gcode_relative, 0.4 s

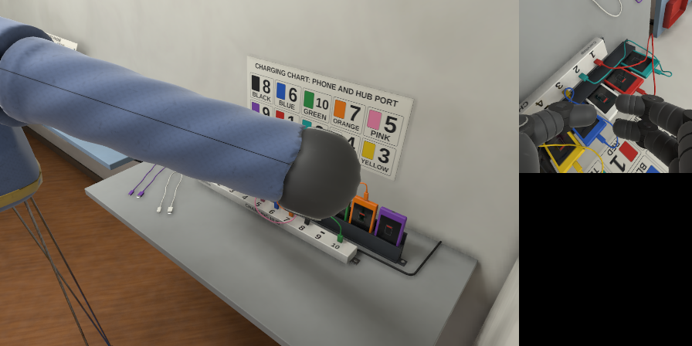R 630 -88 1061, 62 48 -62, 22 65 72, 18, tips 0 -21 159, 15 20 160, -15 19 160. Base. Camera 35 -951 1661, 58 61 -54, 73 -69 1

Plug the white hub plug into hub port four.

G91 G1 X-16.8 Y9.9 Z-6.0 A-25.9 B-4.1 C33.9 S18.5
